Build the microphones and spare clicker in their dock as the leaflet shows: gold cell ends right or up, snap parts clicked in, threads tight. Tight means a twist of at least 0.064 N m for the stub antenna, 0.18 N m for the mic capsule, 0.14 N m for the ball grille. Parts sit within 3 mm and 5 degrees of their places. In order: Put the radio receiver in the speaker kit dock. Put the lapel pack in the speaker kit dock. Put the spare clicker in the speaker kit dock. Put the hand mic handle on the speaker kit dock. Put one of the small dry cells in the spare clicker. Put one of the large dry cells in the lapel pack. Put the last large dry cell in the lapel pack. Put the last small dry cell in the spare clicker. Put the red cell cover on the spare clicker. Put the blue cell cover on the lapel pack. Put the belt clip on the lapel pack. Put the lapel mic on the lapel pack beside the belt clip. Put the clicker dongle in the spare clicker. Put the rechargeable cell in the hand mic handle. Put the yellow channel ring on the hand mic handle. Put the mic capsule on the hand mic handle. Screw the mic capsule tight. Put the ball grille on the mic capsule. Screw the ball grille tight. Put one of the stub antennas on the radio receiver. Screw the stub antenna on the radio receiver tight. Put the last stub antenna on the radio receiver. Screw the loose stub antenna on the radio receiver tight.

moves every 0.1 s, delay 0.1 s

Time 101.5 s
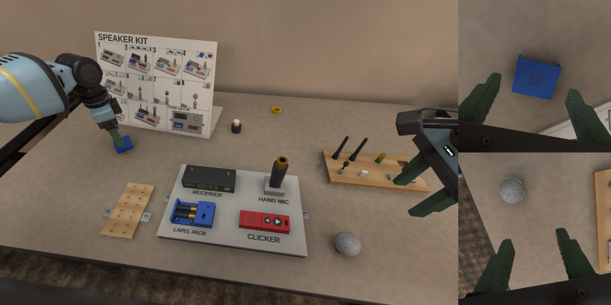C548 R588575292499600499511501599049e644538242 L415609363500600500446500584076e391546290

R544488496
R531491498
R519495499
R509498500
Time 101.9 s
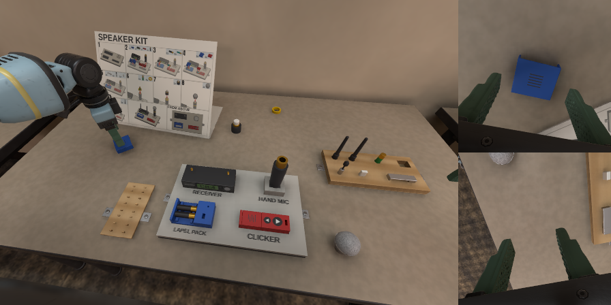C548 R602571291499600499511501599049e647538232 L415609364500600500445500583076e391546290

hold
R500500500
hold
L500501500
L501506501500501500500
L501513502
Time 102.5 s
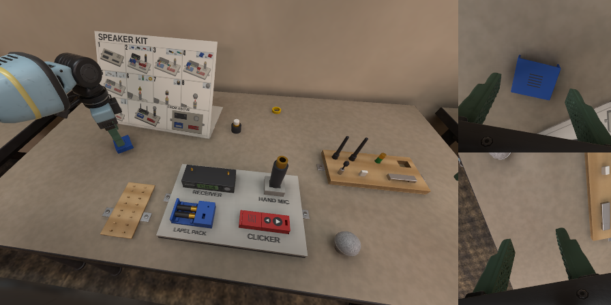C548 R603571291499600499511501599049e647538232 L415609364500600500445500583076e391547291

L501518502500501500500
L501520501
L501516500
L500511500
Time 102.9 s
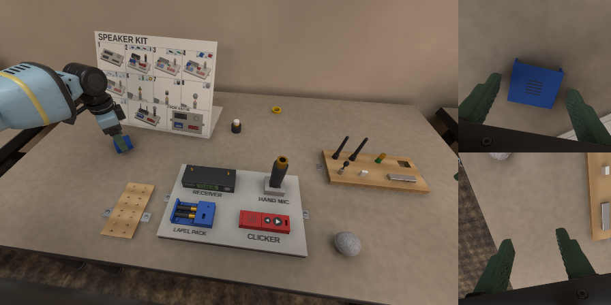C548 R603571291499600499511501599049e647538232 L416617364500600500446500584076e392550291

L500505500
hold
hold
L500500500501500501460
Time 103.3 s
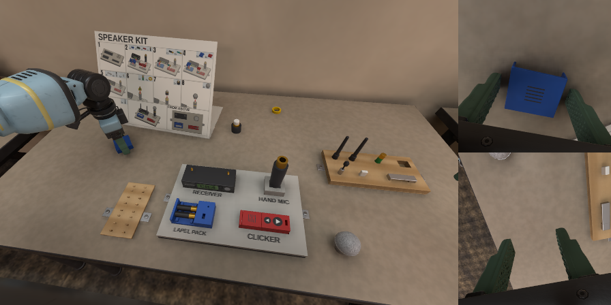C548 R603571291499600499511501599049e647538232 L416619364500600500446500584076e393551291

L499500500501500501460
L499500500500500500460
L500500500500500499460
L501500500500501500490
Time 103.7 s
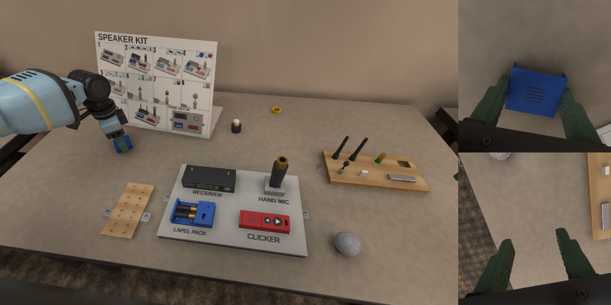C548 R603571291499600499511501599049e647538232 L415619364500600501446499584055e392551291

L500500500500500500490
L500500500500500500490
hold
hold
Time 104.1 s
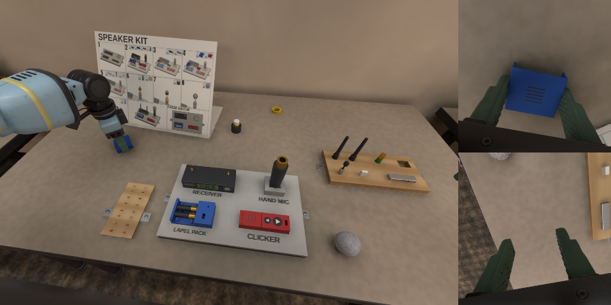C548 R603571291499600499511501599049e647538232 L416619364500600501446499584055e392551291

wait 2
L500496500
L501492499
L504486496500501500500
L509481491500503500500
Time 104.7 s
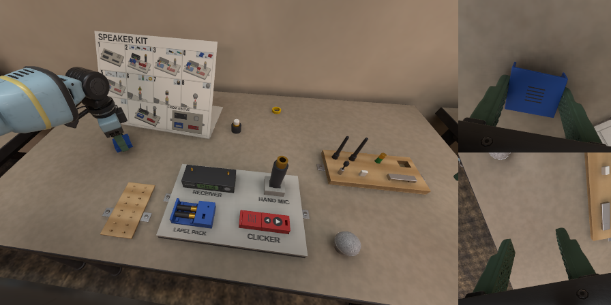C548 R603571291499600499511501599049e647538232 L416616363500600501447499585055e391549290

L518477483500506500500
L527477474499508500500
L535480465499511500500e489489492
L540484459499513500500e490490492
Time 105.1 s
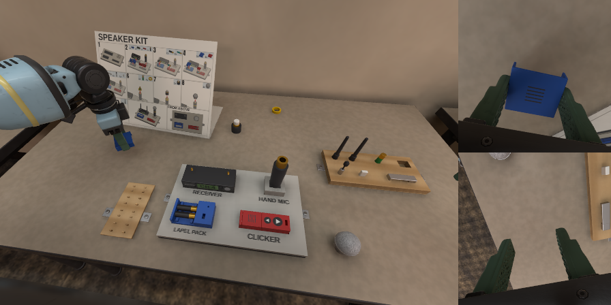C548 R603571291499600499511501599049e647538232 L427606353499600501458499591055e386545287

L544487457499513499500e494494495
L545489456499513499500e500496500
L546492455499514500500e503497503
L546494455499514500500e508497507
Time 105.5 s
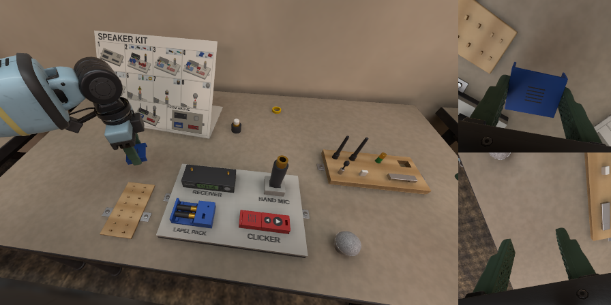C548 R603570291499600499511501599049e647538232 L446601334500600501477499597055e385542286

L546497455499514500500e513498511
L545498455499514500500
L545502455499514500500
L543505458499514499500
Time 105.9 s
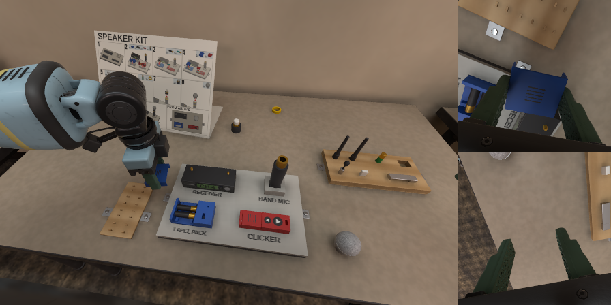C548 R603570291499600499511501599049e647538232 L466600315499600501497499600055e392542292

L536508465499512499500
L527510474500508500500e521503513
L517510483500505500500
L509507491
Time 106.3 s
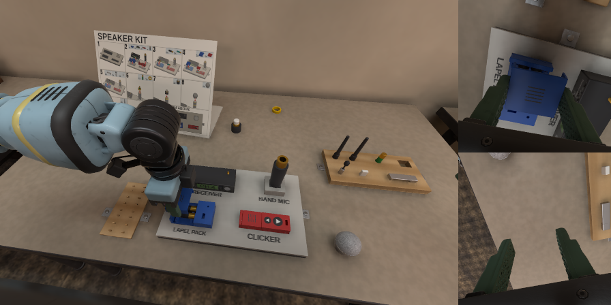C548 R603570291499600499511501599049e647538232 L478604303499600501511499599055e401544298

L504504497500501499500
L501502499
hold
hold
L501502500499500497500
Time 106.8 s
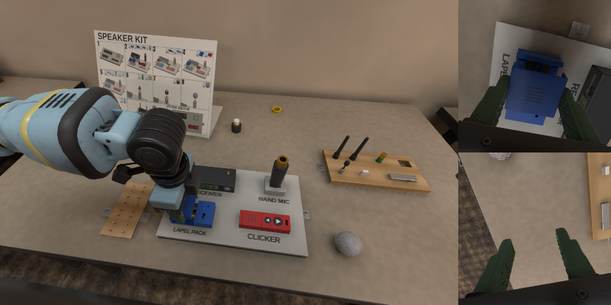C548 R603570291499600499511501599049e647538232 L479605302500600501512499599055e402545298

L501504500499500495500
L500505500499500495500
L500505500500500496500
L500504500
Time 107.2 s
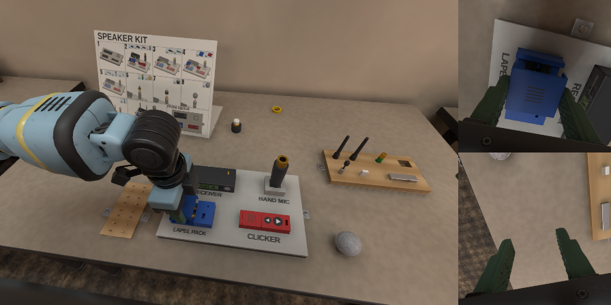C548 R603570291499600499511501599049e647538232 L480607302506600500512500599055e399547296

L500504500500500499500
L499503500
L498502500
L498502500500500503500
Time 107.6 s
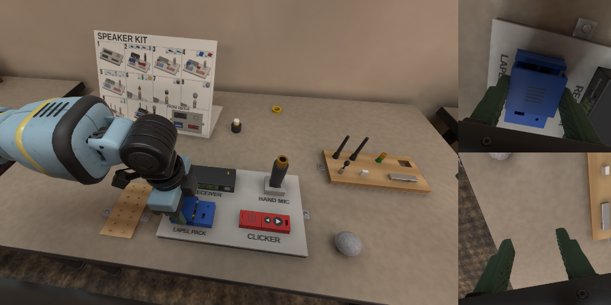C548 R603570291499600499511501599049e647538232 L479608302508600500512499599055e398548295

L499502500500500505500
L500503500501500506500
L500503500501500505500
L500502501501500503500
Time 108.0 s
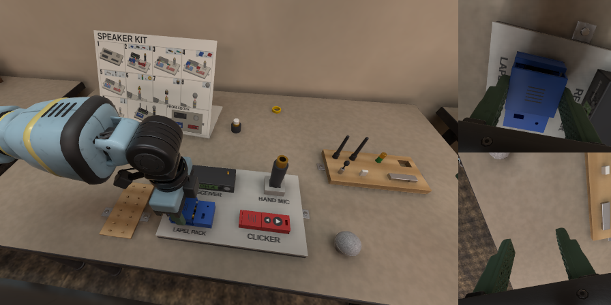C548 R603570291499600499511501599049e647538232 L479609302501600501512499599055e402547298

hold
hold
hold
L500503500
L500506499
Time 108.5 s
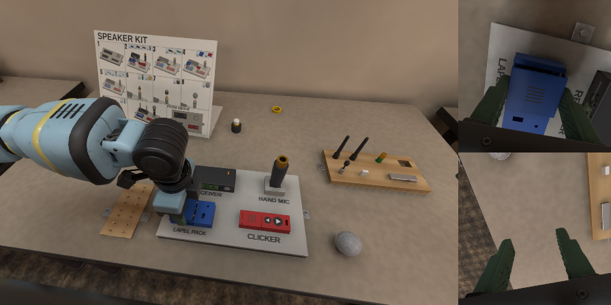C548 R603570291499600499511501599049e647538232 L479610302499600501512499599055e402548298

L500507499
L500507500
L500506500
L500506500
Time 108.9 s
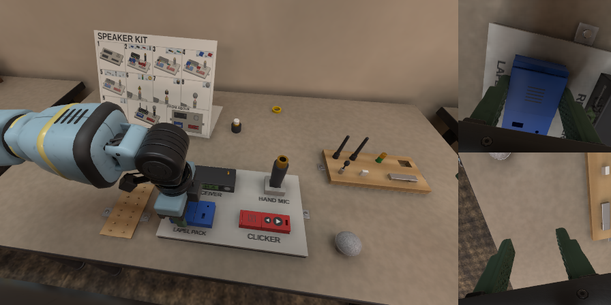C548 R603570291499600499511501599049e647538232 L479612302499600501512499599055e403549298

L500508500
L500510500
L500510500499500501500
hold
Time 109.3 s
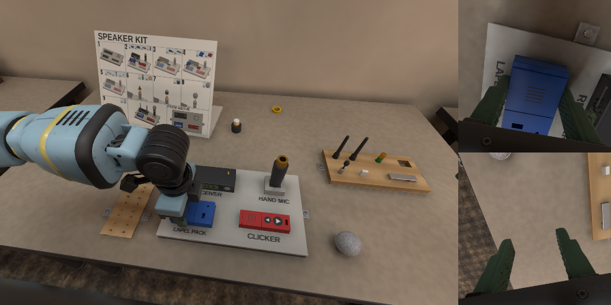C548 R603570291499600499511501599049e647538232 L479613303499600501512499599055e403549298

hold
L500505500
L500501500499500500514
hold
L500500500
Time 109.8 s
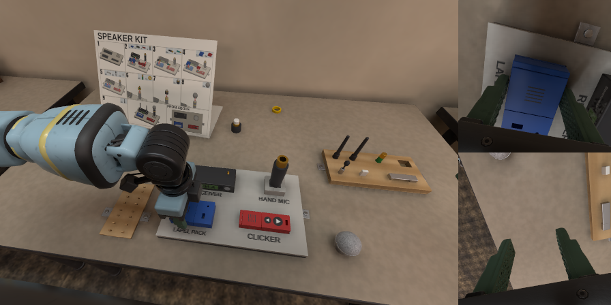C548 R603570291499600499511501599049e647537232 L479613302500600501512500599069e403549298

hold
hold
L500500500
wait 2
R504505504500499500488 L500495500
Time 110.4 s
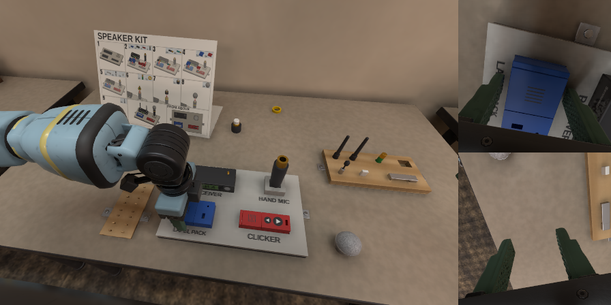C548 R603570291499600499511501599049e647538232 L479613302499600500512500599069e403549298

R508510511 L499490500
R515518520500500500500e499502504 L495482501e495487498
R521526528 L489475503
R527533535 L478469505
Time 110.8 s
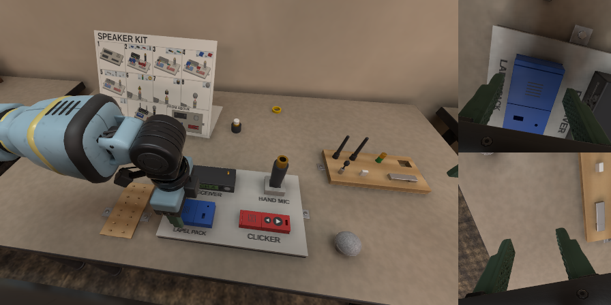C548 R609578299499600499510501599049e646539234 L477605303499600501512499599069e400545297

R531538540 L468467506
R532540542 L459467508
R532539542 L453468510
R529536538 L449468511
